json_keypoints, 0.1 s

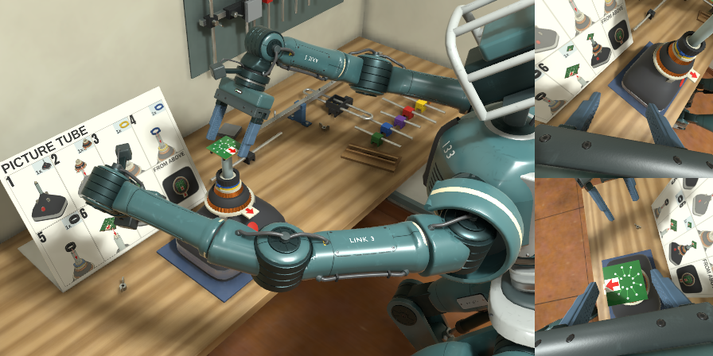R 534 163 1046, 14 53 -84, 97 -26 0, 80. L 608 346 973, 15 -59 -79, -97 -24 0, 70. Base. Camera -1 1006 1759, 36 -69 -63, -89 -46 -1
{"right": {"points": [517.6, 99.9, 1146.3, 486.3, 176.0, 1045.7, 582.6, 150.3, 1045.8]}, "left": {"points": [589.9, 416.6, 1068.0, 564.6, 335.0, 972.5, 651.6, 356.9, 972.9]}, "base": [0.0, 0.0, 0.000]}

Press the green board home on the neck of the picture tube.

{"right": {"points": [510.2, 76.9, 1172.2, 479.0, 153.1, 1071.7, 575.3, 127.4, 1071.8]}, "left": {"points": [589.5, 416.2, 1068.3, 564.3, 334.6, 972.8, 651.3, 356.5, 973.2]}, "base": [-0.2, -0.2, 0.000]}
